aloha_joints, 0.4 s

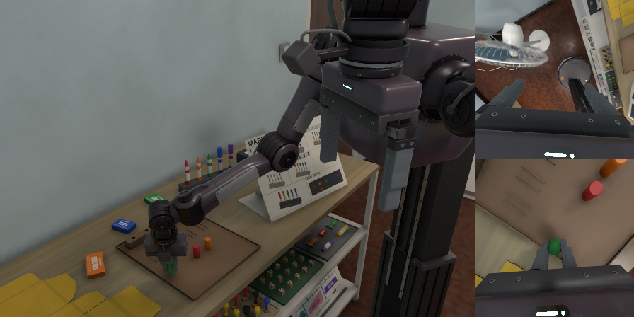R joints 26 2 -13 49 20 -79 102, 545 -243 842, -7 -20 -98, -94 35 -1, 19. L joints -2 144 19 105 -84 55 119, 397 346 1415, 0 0 -100, 0 -100 0, 110. Torso joints 922. Base. Camera 670 701 1647, -30 -84 -44, -94 34 -1
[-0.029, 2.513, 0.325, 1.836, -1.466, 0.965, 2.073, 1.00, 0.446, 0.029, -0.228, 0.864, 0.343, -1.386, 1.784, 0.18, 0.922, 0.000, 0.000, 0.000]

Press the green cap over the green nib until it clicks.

[-0.028, 2.513, 0.325, 1.837, -1.466, 0.965, 2.073, 1.00, 0.298, 0.152, -0.165, 1.218, 0.414, -1.599, 1.716, 0.00, 0.922, 0.000, 0.000, 0.000]
